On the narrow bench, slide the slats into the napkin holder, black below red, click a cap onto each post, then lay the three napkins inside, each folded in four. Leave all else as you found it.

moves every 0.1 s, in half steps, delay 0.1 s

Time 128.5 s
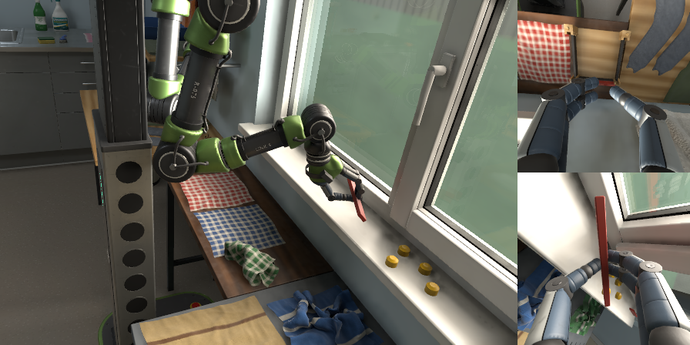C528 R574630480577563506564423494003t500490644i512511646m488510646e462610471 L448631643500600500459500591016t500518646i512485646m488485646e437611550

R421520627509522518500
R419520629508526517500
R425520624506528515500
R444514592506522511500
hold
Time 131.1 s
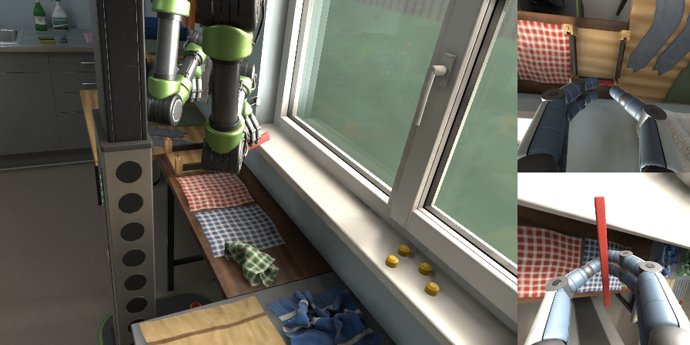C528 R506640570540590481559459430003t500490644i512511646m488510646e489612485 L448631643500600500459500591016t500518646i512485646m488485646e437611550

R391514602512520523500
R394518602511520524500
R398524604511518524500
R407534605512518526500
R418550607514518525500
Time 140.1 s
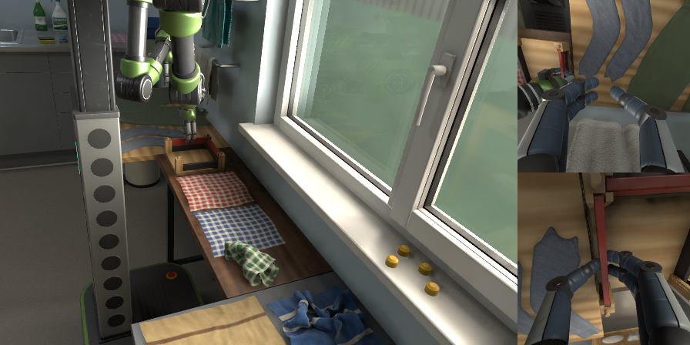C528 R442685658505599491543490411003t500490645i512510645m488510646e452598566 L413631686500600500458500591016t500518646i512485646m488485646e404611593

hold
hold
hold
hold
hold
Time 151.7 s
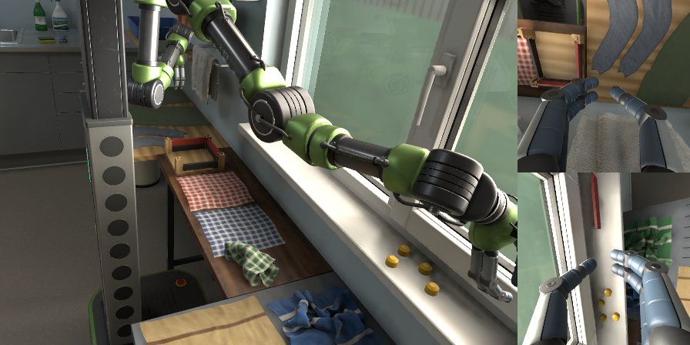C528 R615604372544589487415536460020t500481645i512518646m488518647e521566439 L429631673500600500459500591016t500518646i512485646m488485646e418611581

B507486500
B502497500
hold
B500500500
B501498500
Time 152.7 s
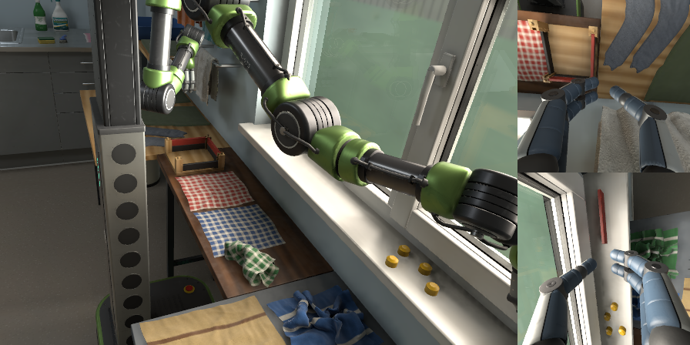C528 R624605364544589487415536461020t500481645i512518646m488518647e529566432 L438631666500600500459499591016t500517646i512485646m488485646e427611574

B503493500
B504492499
B504492499
B504491500
B504490500
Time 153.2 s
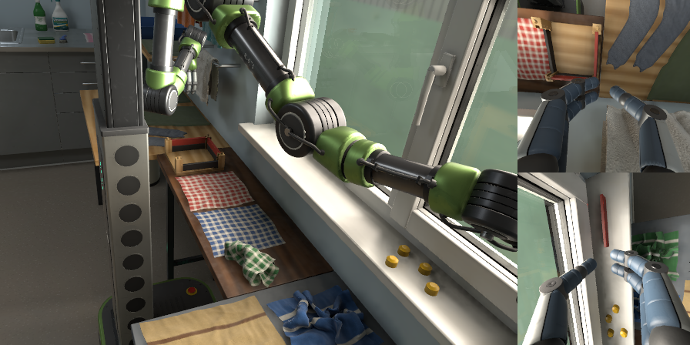C528 R626604361544589486415536461020t500481645i512518646m488518647e532566429 L441631664500600500459500591016t500517646i512485646m488485646e430611571

B505490500
B505490499
B505490500
B505490500
B505490500
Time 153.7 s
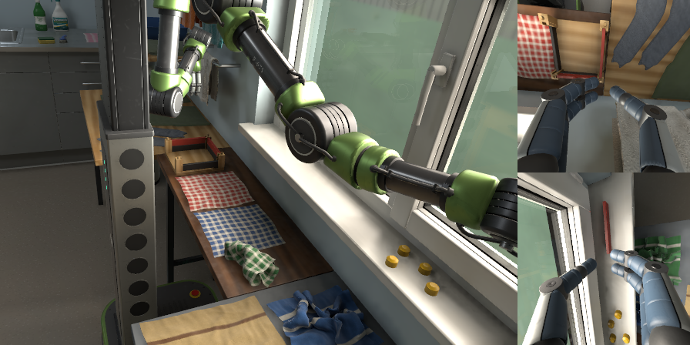C528 R630604358544589486415536461020t500481645i512518646m488518647e536567425 L445631660500600500459500591016t500517646i512485646m488485646e435611568

B505490499
B505490499
B505490500
B504490500
B504491500
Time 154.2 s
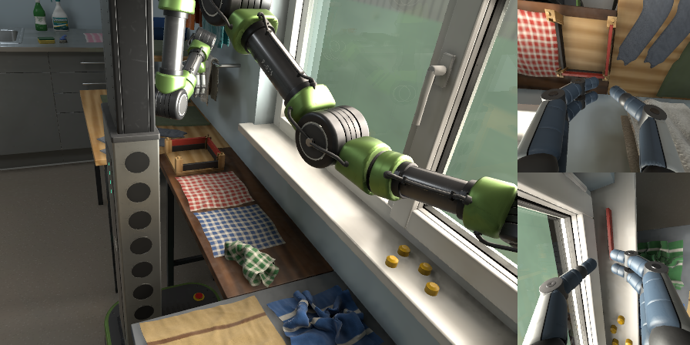C528 R634604354544589486415536461020t500481645i512518646m488518647e541567422 L450631656500600500459500591016t500517646i512485646m488485646e439611564

B504492499
B504492499
B504492500
B503493500
B503494500
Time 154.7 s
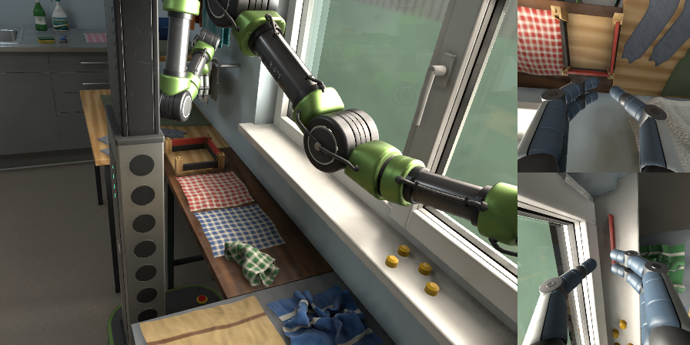C528 R638604350544589486415536461020t500481645i512518646m488518647e544567418 L454631653500600500459500591016t500517646i512485646m488485646e443611561

B502494500
B502495500
B502496500
B502497500
hold
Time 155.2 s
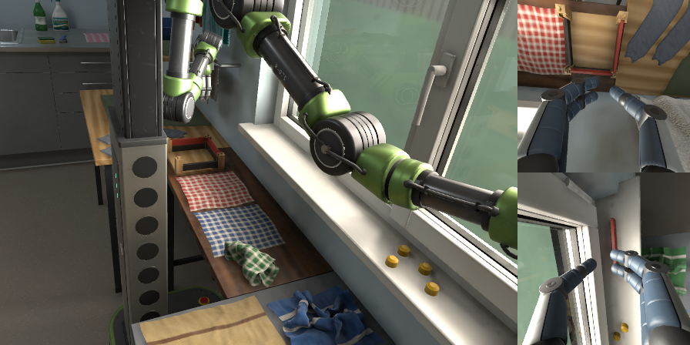C528 R640604348544589486415536461020t500481645i512518646m488518647e546567416 L456631651500600500459500591016t500517646i512485646m488485646e445611559

hold
hold
hold
hold
hold
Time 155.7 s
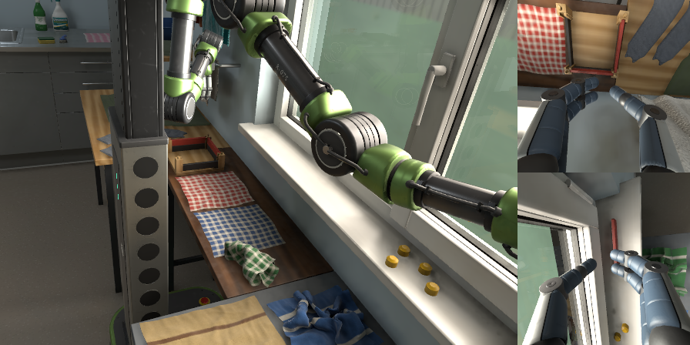C528 R640604348544589486415536461020t500481645i512518646m488518647e547567416 L456631651500600500459500591016t500517646i512485646m488485646e446611559

hold
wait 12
R497498502
R497506502e502508499 L498510501e499508498
R497520502e502520499 L497524502e499522498
R496538501e502536499 L496540501e499538498
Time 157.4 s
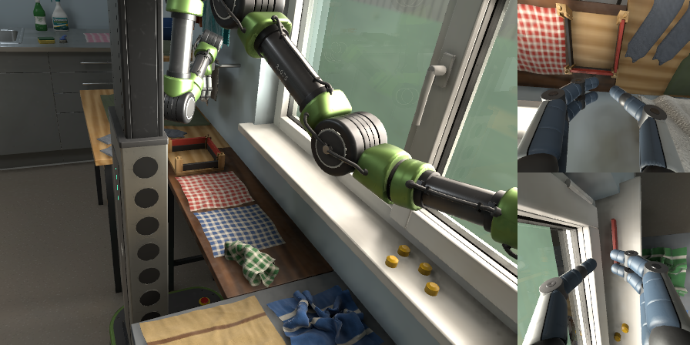C528 R640604348544589486415536461020t500481645i512518646m488518647e547567416 L456631651500600500459500591016t500517646i512485646m488485646e446611559

R496554501e500548500 L496556501e499548496
R497564500e500554500 L497566500e497554492
R498562501e500556500 L498566501e498556494
R498558501e502556499 L498562501e498556497
R497552502e500556500 L498558501e499556498
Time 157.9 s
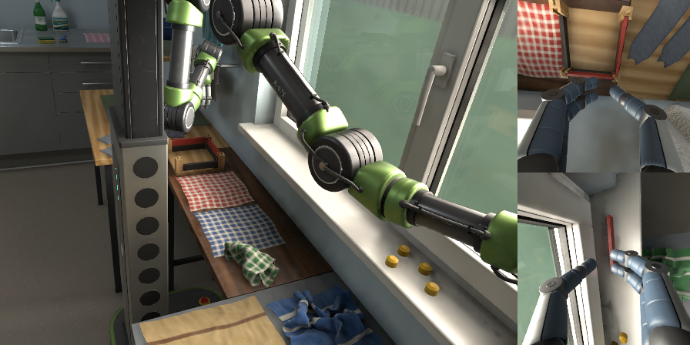C528 R640615348544589486415536461020t500481645i512518646m488518647e547576416 L456642651500600500459500591016t500517646i512485646m488485646e445620558

R497552502e500554500 L497556502e499556498
R496552501e500554500 L497556502e499556498
R496552501e502554499 L497554502e500556500
R496554501e502554499 L497556500e499556498
R498552501e502554499 L497554500e499556498
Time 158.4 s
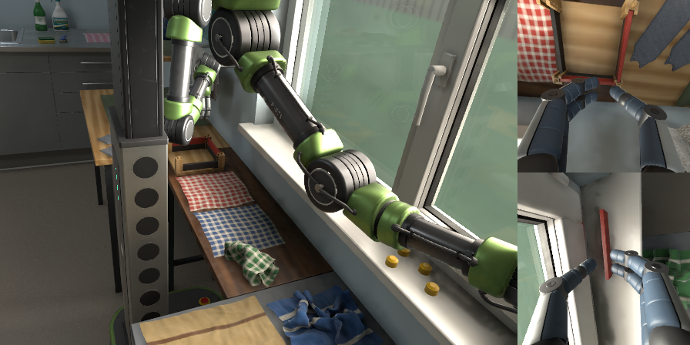C528 R640626348544589486415536461020t500481645i512518646m488518647e547587416 L456653651500600500459500591016t500517646i512485646m488485646e445631558

R498552501e502554499 L497554500e500556500
R498550501e502554499 L498554501e500558500
R497544502e502556499 L498548501e501558504
R496532501e502544499 L498536501e501548504
hold
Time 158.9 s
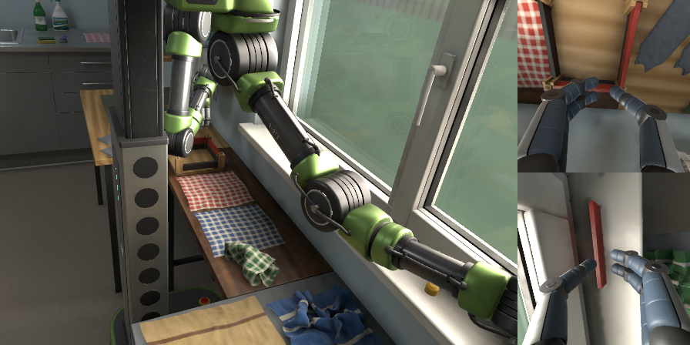C528 R641637348544589486415536461020t500481645i512518646m488518647e547598416 L456664651500600500459500591016t500517646i512485646m488485646e445642558

hold
hold
R497498502
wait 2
R500498503
R504498502
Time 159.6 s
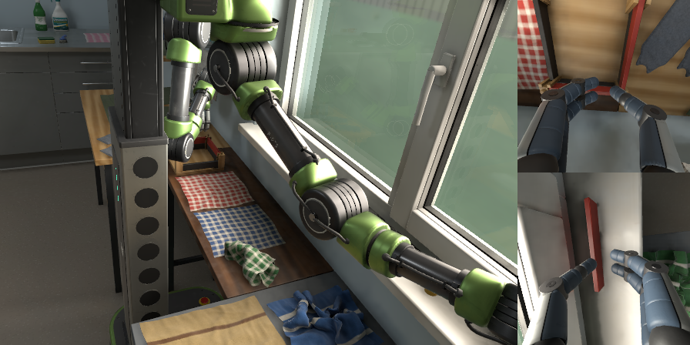C528 R640639348544589486415536461020t500481645i512518646m488518647e547601416 L456666651500600500459500591016t500517646i512485646m488485646e446646559

R508498501
R510498500
R512498499
R512498499
R513498500497502500500
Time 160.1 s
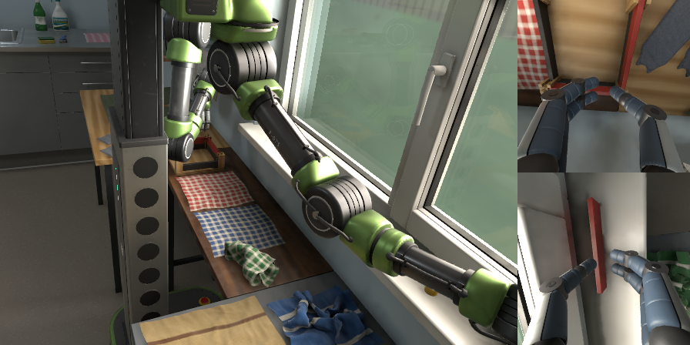C528 R642639348544589486415536461020t500481645i512518646m488518647e548599416 L456666651500600500459500591016t500517646i512485646m488485646e446646559

R511498502
R513498500
R513498500499500498500 L497500502
R513500500
R513502500
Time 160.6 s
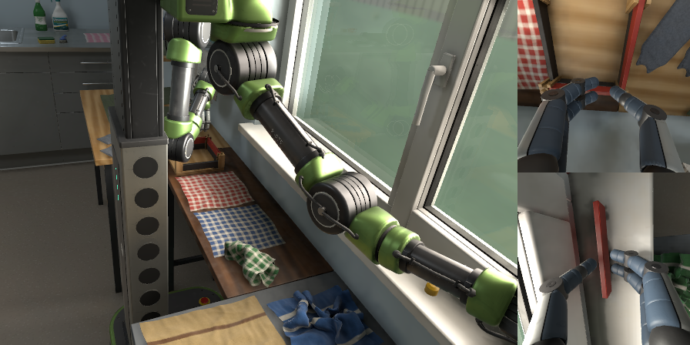C528 R645639348544589485415536461020t500481645i512518646m488518647e550597415 L456666651500600500459500591016t500517646i512485646m488485646e446646559

R510504500
R506506501
R502510503
R500512503
R501512502
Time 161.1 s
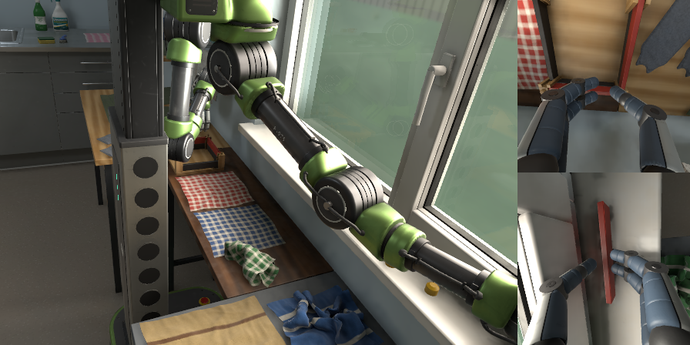C528 R648641347544588485415536461020t500481645i512518646m488518647e552593414 L456666651500600500459500591016t500517646i512485646m488485646e446646559

R498512501
R498512501
R497512502
R497512502
R497512502
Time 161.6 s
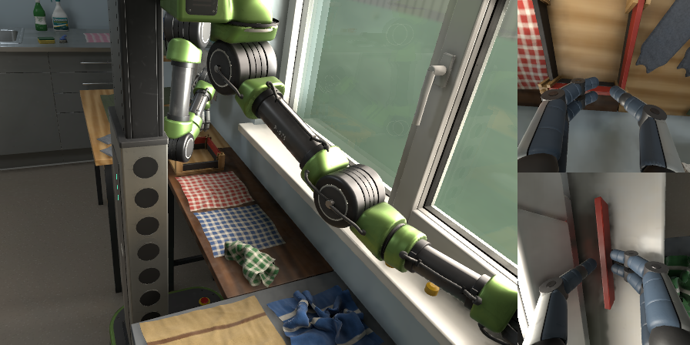C528 R648644348544588485415536461020t500481645i512518646m488518647e552592414 L456666651500600500459500591016t500517646i512485646m488485646e446646559

hold
hold
hold
hold
R494498499t500505500i500495500m500495500
hold
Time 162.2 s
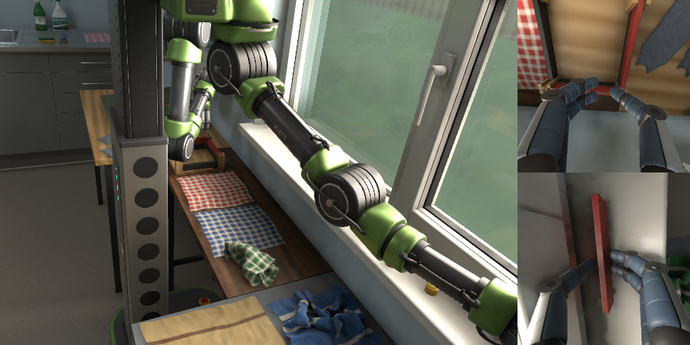C528 R648646348544588485415536461019t500481645i512518646m488518647e552591414 L456666651500600500459500591016t500517646i512485646m488485646e446646559

R492498499t500505500m500495500
R492498499t500505500i500495500m500494500
R490500500t500505500i500495500m500494500
R492498499t500501500i500495500m500494500
R493498500t500506497i500496498m500495497
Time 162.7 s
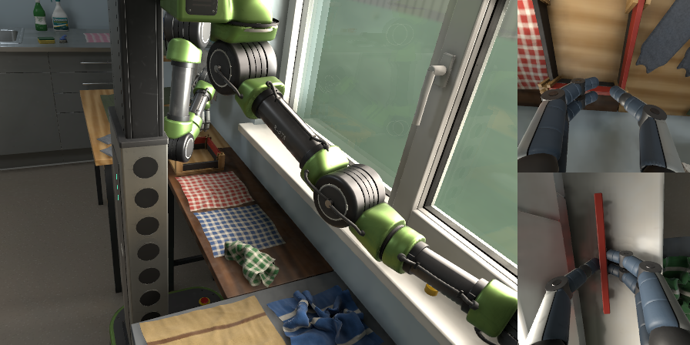C528 R647646347544588485415536461007t500487646i512512647m488511648e552592414 L456666651500600500459500591016t500517646i512485646m488485646e446646559

Rt500519490i500487494m500486493
Rt500529482i500480489m500479488
Rt500530481i500477487m500476487
Rt500528483
Ri500476487
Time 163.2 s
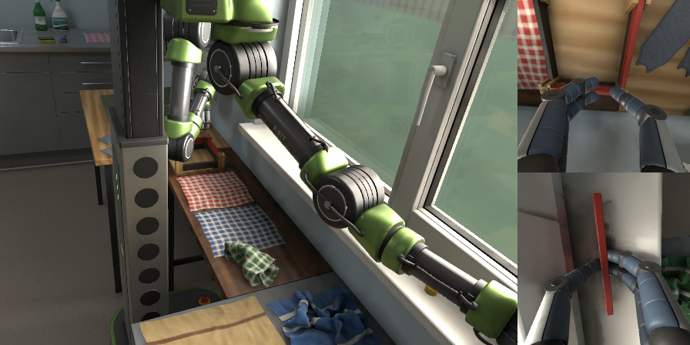C528 R647646347544588485415536461003t500490644i512511646m488510647e551592414 L456666651500600500459500591016t500517646i512485646m488485646e446646559

hold
R497498502
hold
hold
R493482500
R487466500
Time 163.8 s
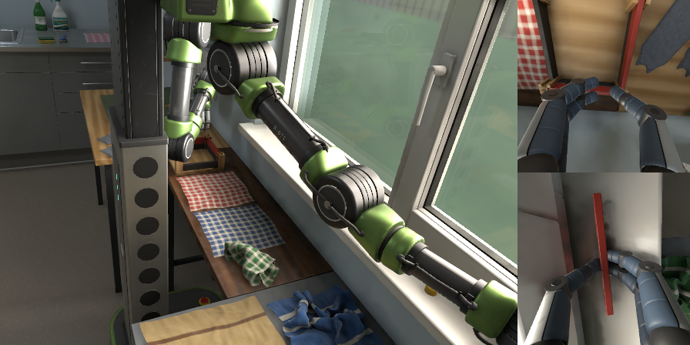C528 R647646347544588485415536461003t500490644i512511646m488510647e551592414 L456666651500600500459500591016t500517646i512485646m488485646e446646559

R476446501498500501500
R464434505497498502500
R447436520495496506500
R437444533494494509500
R431458542496492511500
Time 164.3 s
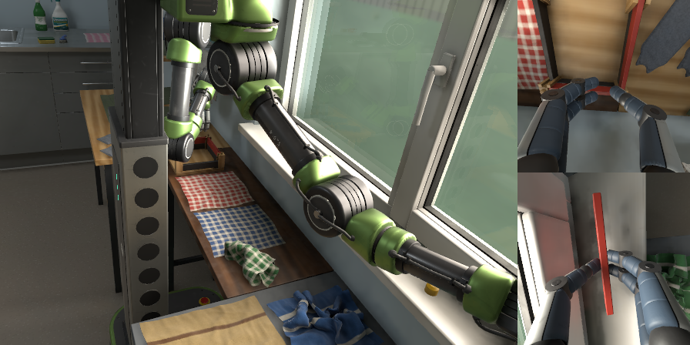C528 R641636348543589484415534459003t500490644i512511646m488510647e548599416 L456666651500600500459500591016t500517646i512485646m488485646e446646559

R434468542496492511500
R442476536496492511500
R454484529497494510500
R472488519t500527485m500475486
hold
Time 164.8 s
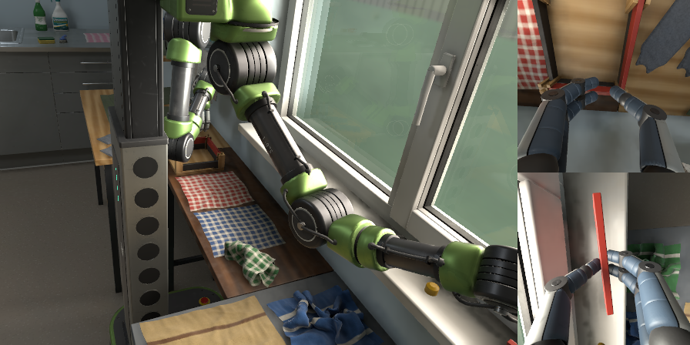C528 R630631355538591483415526454003t500490644i512511646m488510647e543610420 L456666651500600500459500591016t500517646i512485646m488485646e446646559

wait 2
R497498502
hold
B499501500
B495507500
B488517500
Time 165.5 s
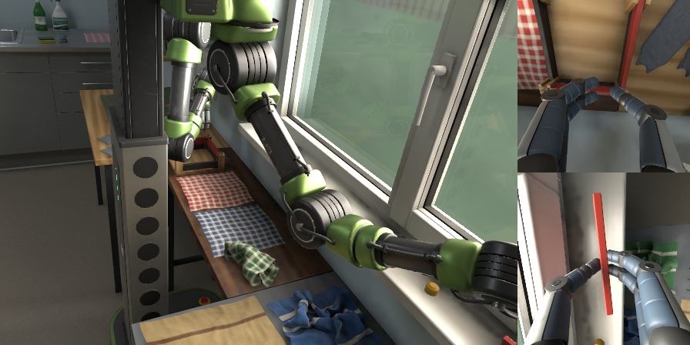C528 R629631355537592483415526454003t500490644i512511646m488510646e542611421 L456666651500600500459500591016t500517646i512485646m488485646e445646559

B479530501
B471540501
B466548501
B464551501
B465550502
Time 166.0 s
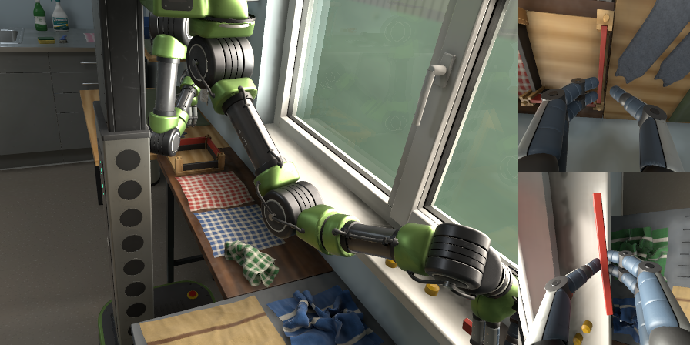C528 R612630366537591483415526454003t500490644i512511646m488510646e525612431 L439666661500600500459500591016t500517646i512485646m488485646e429646569

B469544501
B475536501
B482525500
Rt500526485i500475486 B491513501
hold
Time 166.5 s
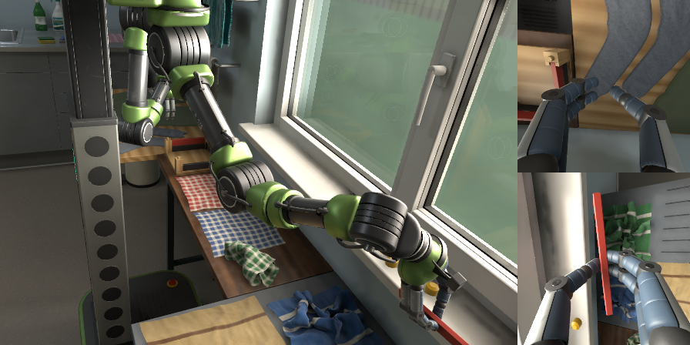C528 R590630380537591483415526453003t500490644i512511646m488510646e504611444 L415666674500600500459500591016t500517646i512485646m488485646e406646582

hold
hold
hold
hold
hold
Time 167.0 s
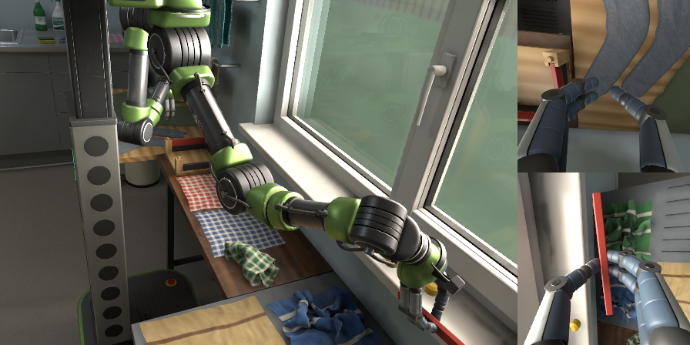C528 R591631380537592484415526453003t500490644i512510646m488510646e503611445 L416666674500600500459500591016t500517646i512485646m488485646e405646582

hold
hold
hold
hold
hold
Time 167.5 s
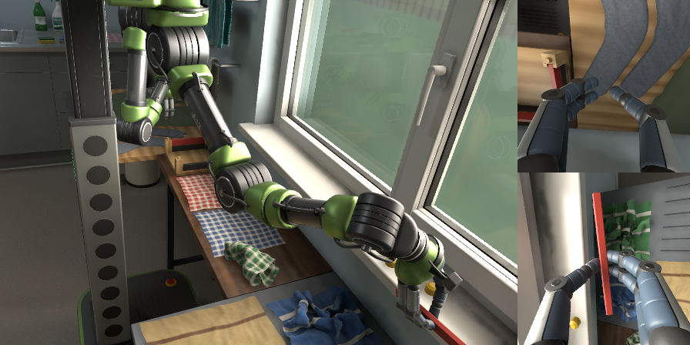C528 R590631380537592484415526453003t500490644i512510646m488510646e503611445 L415666675500600500459500591016t500517646i512485646m488485646e405646582

hold
hold
R498494524500498503500
R497492550499494506500
R495488589499488508500
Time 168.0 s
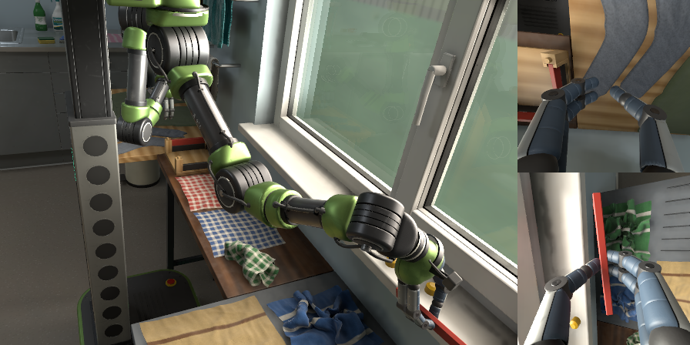C528 R590630381537592484415525453003t500490644i512510646m488510646e503611445 L415666675500600500459500591016t500517646i512485646m488485646e405646582

R488486617498484511500
R481488637500484513500
R472490646501484512500
R466494648502482509500t500526486m500475485
R462498646502482506500
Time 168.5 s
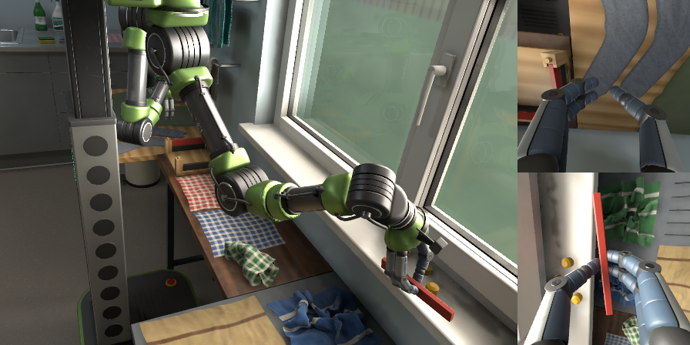C528 R588629402532594486418519445003t500490644i512510646m488510646e503620455 L415666675500600500459500591016t500517646i512485646m488485646e405646582

R461500644504480505500
R459502646505480504500
R459504646506478501500
R461504647507478500500
R463506648506476498500
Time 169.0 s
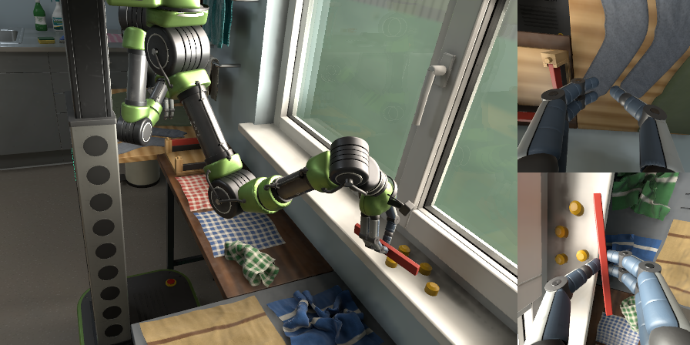C528 R581629431530595491426518436003t500490644i512510646m488510646e498631468 L415666675500600500459500591016t500517646i512485646m488485646e405646582

R465504646506474498500
R465504646504474499500
R468504647504474499500
R466504648504474499500
R468504647504472499500
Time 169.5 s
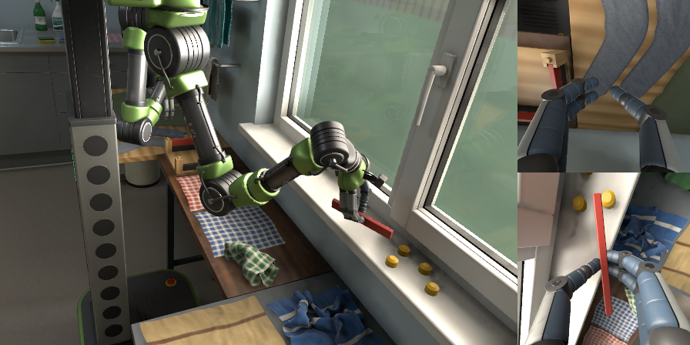C528 R574630459532595499437520425003t500490644i512510646m488510646e491639481 L415666675500600500459500591016t500517646i512485646m488485646e405646582

R468504647503472500500
R467504645502472503500
R465504646501472504500
R464504645501474504500
R461504644500474503500
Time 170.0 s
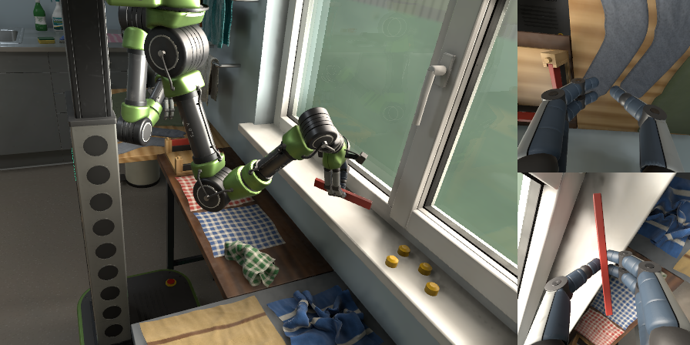C528 R568632488531595506452521415003t500490644i512510646m488510646e485643492 L415666675500600500459500591016t500517646i512485646m488485646e405646582

R457504642498474504500
R453504643496474505500
R450504640496474505500
R446506641495474506500t500525487i500474485m500475486
R446504631494476505500
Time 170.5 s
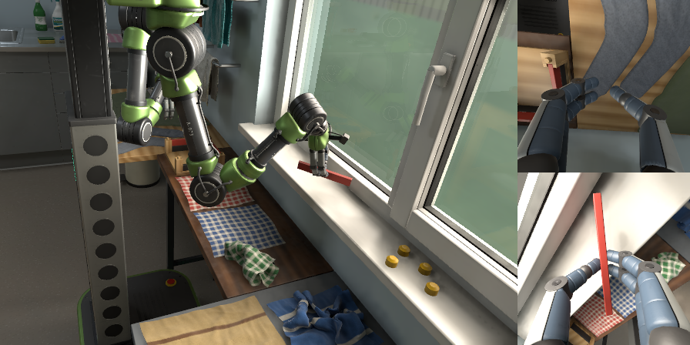C528 R560633517527596509467518407003t500490644i512510646m488510646e480645501 L415666675500600500459500591016t500517646i512485646m488485646e405646582

R457504595
hold
R487500520
hold
hold
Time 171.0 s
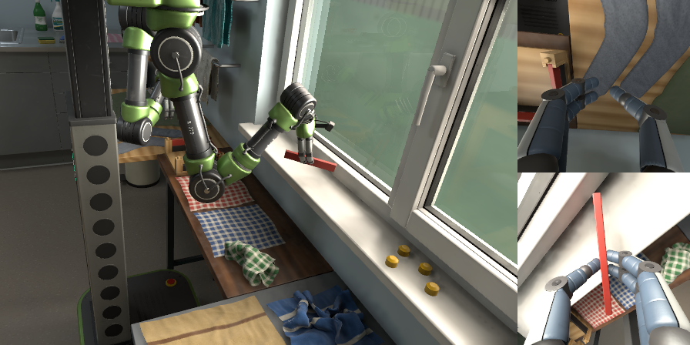C528 R552634534524597508476514404003t500489644i512510646m488510646e478646506 L415666675500600500459500591016t500517646i512485646m488485646e405646582

hold
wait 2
R499500498500498500500
R500500497
hold
hold
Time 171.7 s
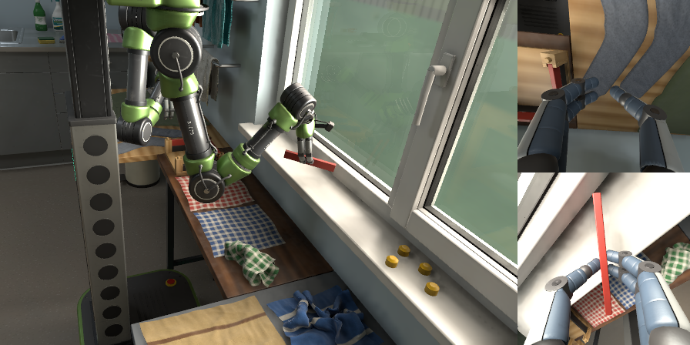C528 R552634534524597509477514404003t500489644i512510646m488510646e477646506 L415666675500600500459500591016t500517646i512485646m488485646e405646582

hold
hold
R477500540497494502500
R455502579494488502500
R433506613490482503500
R421506625488480501500
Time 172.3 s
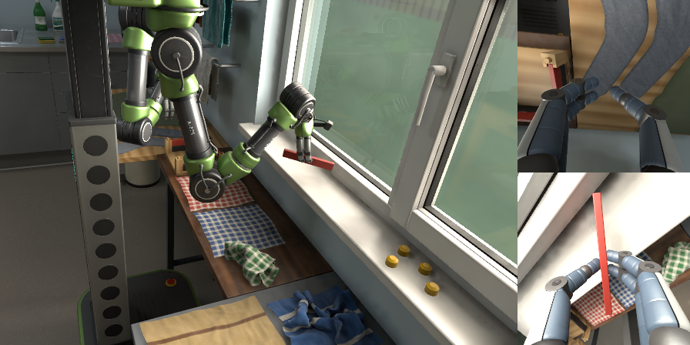C528 R550634538522597508479513403003t500489644i512510646m488510646e477646507 L415666675500600500459500591016t500517646i512485646m488485646e405646582

R414506625488480501500
R411506622488480501500
R405506617490482500500
R401508612490482500500
R396508608490482497500
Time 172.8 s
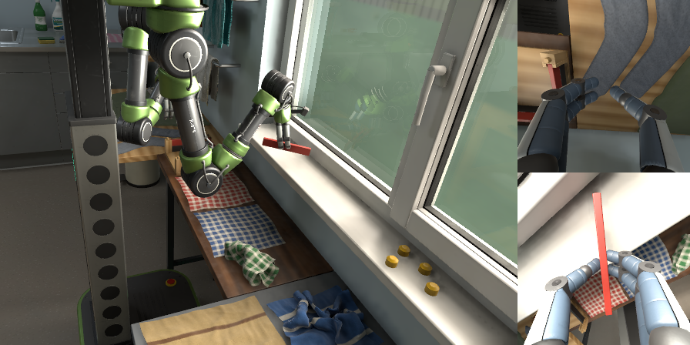C528 R534636563521598502492504400003t500489644i512510646m488510646e472646514 L415666675500600500459500591016t500517646i512485646m488485646e405646582

R391510605490482497500
R387512600491484494500
R384514595491484494500
R380516590492484493500
R378518587494484492500
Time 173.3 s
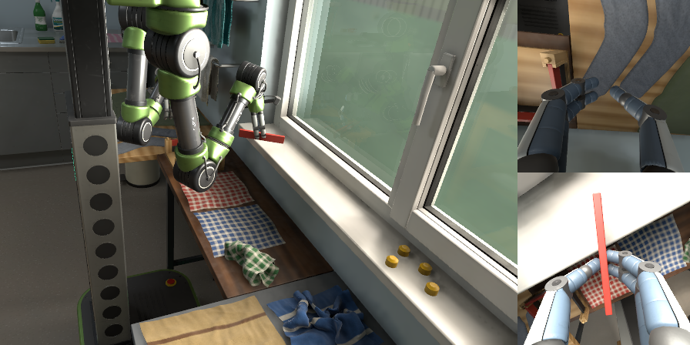C528 R513638583524597498504497400003t500489644i512510646m488510646e467646519 L415666675500600500459500591016t500517646i512485646m488485646e405646582

R376522581495482494500
R373528578496482491500
R373536573497480492500
R375544569497480490500
R378554564498478491500
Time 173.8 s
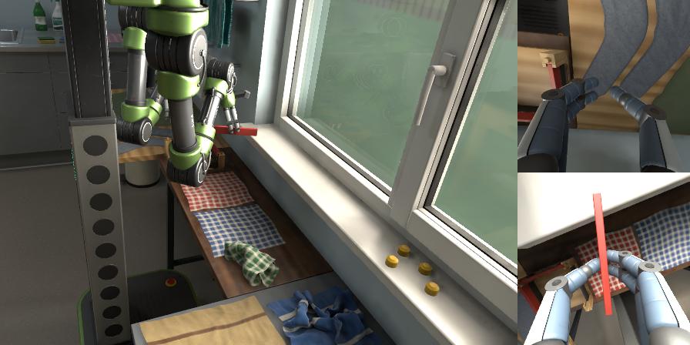C528 R489643600530595496515491402003t500489644i512510646m488510646e461646522 L415666675500600500459500591016t500517646i512485646m488485646e405646582

R381564562498476491500
R389580556498474494500
R400592550498474497500
R416600541497476500500
R436602531497478502500
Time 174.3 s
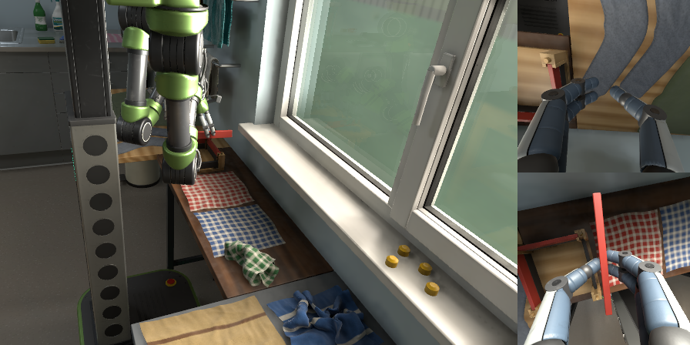C528 R466656612536593499530488405003t500489644i512510646m488510646e455646522 L415666675500600500459500591016t500517646i512485646m488485646e405646582

R459592518
R479574508
R491548502501496502500
hold
hold
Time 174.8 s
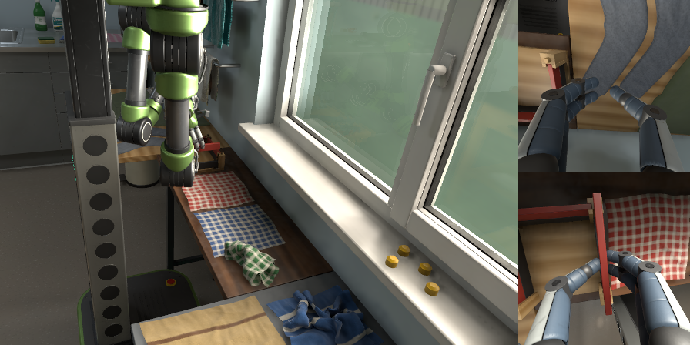C528 R458673616535594501539486409003t500489644i512510646m488510646e454647519 L415666675500600500459500591016t500517646i512485646m488485646e405646582

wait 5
R500498497
hold
hold
R502502496
R502506496501500502500
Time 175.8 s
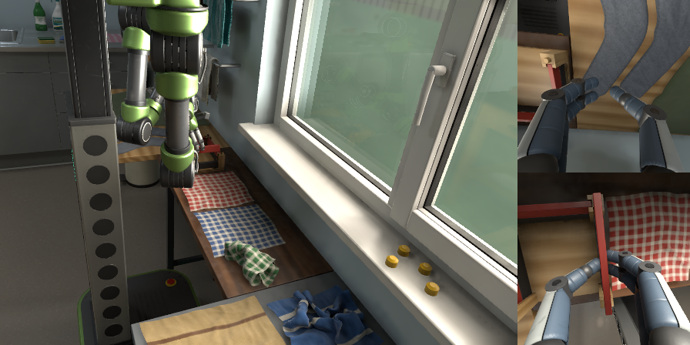C528 R458674616535594502539487409003t500489644i512510646m488510646e454647518 L415666675500600500459500591016t500517646i512485646m488485646e405646582

R502510496
R502512496503498500500
R503512498503498500500
hold
R500504497
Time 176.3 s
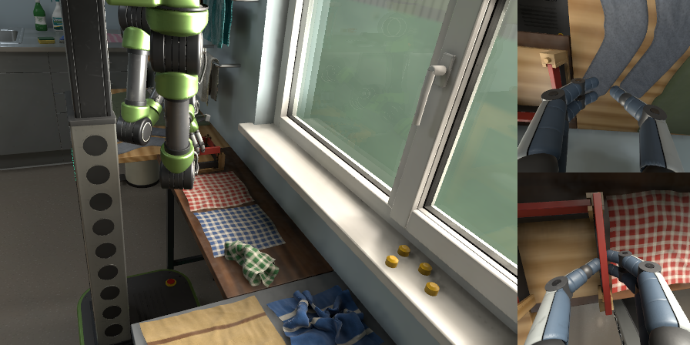C528 R458676616534594503540488409003t500489644i512510646m488510646e455647517 L415666675500600500459500591016t500517646i512485646m488485646e405646582

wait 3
R499500498
hold
R497502500501500502500
R499504498
R499508498
